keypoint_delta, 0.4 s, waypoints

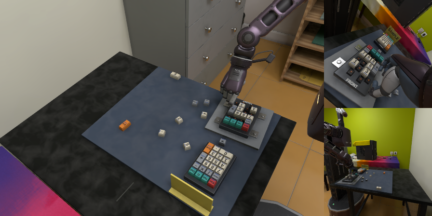R 202 596 586, 4 100 7, -51 9 -86, 18, tips 14 18 91, 14 60 92, 6 37 62, -8 34 56, -18 33 50. Base. Camera 665, -5 72 69, 100 6 0

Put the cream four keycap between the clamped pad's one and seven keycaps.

R456510501484504479493497484t500500499i500497499m500500499r500500498l500500499 B500500500
